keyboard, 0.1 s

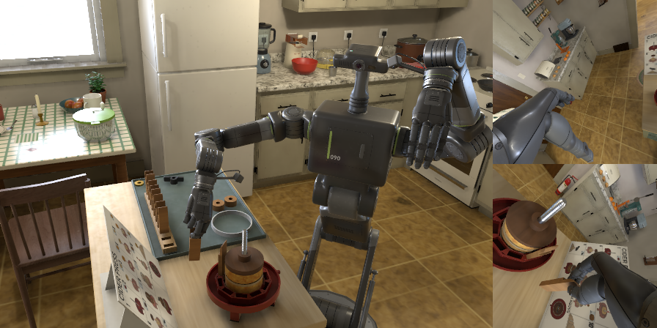R -132 787 1063, -34 94 9, 14 14 -98, 2, tips 14 38 124, 23 55 126, 6 55 125, -10 42 56, -22 41 51. L 387 409 870, 0 100 0, 40 0 92, 96, tips 15 12 123, 21 -106 124, 4 -106 125, -13 -107 122, -28 -104 102. Base. Camera 999, 1 46 89, 100 -3 0

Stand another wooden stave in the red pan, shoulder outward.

R> d13 r3 s20 i1 e1 x2
